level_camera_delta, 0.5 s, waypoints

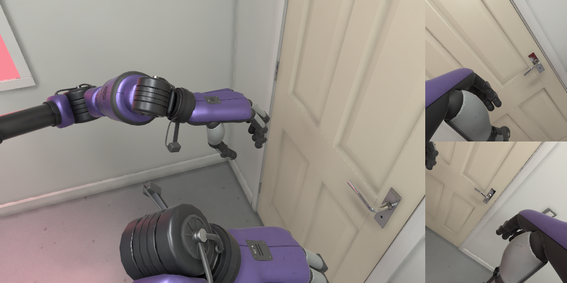R 79 656 275, 0 100 0, 95 0 31, 168, tips 26 -19 216, 37 182 218, 7 183 219, -22 184 213, -49 181 180. L 91 695 718, 34 93 13, -88 36 -29, 60, tips 27 -38 217, 36 -122 219, 7 -126 219, -22 -127 213, -48 -134 191. Camera 1808, -1 68 73, 100 1 0

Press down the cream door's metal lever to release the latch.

R500500500500500500500t500500500 L653527406520501437501t499500500i500496501m500500500r500500500l500503500
